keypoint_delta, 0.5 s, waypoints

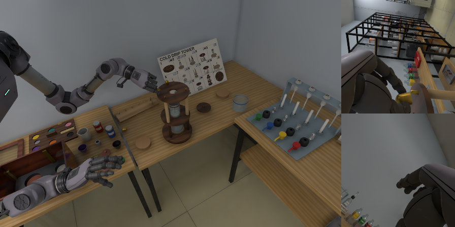R -245 586 349, 87 49 4, 47 -84 27, 96, tips 15 -12 123, 26 105 124, 5 106 125, -16 106 122, -40 102 103. L -115 570 768, 75 65 13, -41 30 86, 4, tips 17 -33 124, 21 -59 125, 5 -45 62, -12 -44 55, -28 -41 50. Base. Camera 925, -7 69 72, 100 10 0

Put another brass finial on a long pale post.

R500500500500500501500500500 L515509482531463495521470499t503484494i499516493m500500500r500501500l500500500 B500500500
